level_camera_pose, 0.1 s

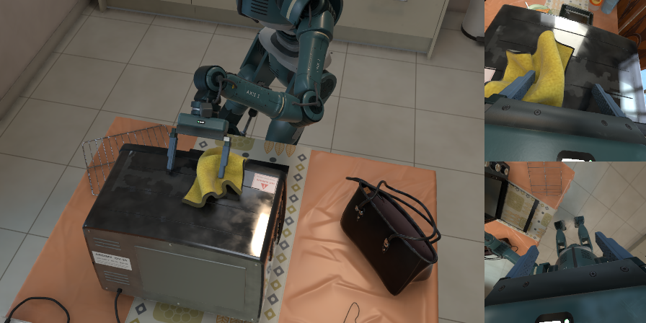R -152 666 1411, 0 100 0, -54 0 84, 110. L -89 962 862, -15 69 -71, -98 0 21, 110. Camera 2041, 1 74 68, 100 -2 0
R462667603500600500446500584110 L478741465485569429402500521110

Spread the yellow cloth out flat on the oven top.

L477742472485570430402500520110
